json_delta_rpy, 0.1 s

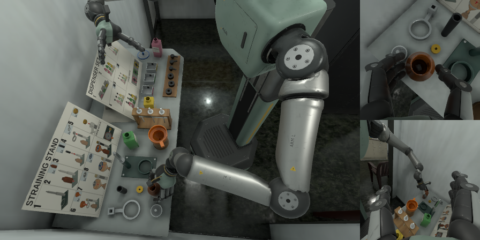R 510 -120 1296, -18 98 -11, 92 21 33, 126, tips 0 -75 145, 23 74 147, 0 74 147, -23 74 147. L 589 287 920, 57 10 -82, 17 -99 0, 65, tips 0 43 145, 23 -39 147, 0 -39 147, -23 -39 147. Base. Camera 500 471 1794, -13 -45 -88, -92 38 -6

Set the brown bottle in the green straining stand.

{"left": {"grip": 0.50, "thumb": {"thumb_x": 0.0, "thumb_y": -1.1, "thumb_z": 0.0}, "index": {"index_x": 0.0, "index_y": 2.0, "index_z": 0.0}, "middle": {"middle_x": 0.0, "middle_y": 2.0, "middle_z": 0.0}, "ring": {"ring_x": 0.0, "ring_y": 2.0, "ring_z": 0.0}}}
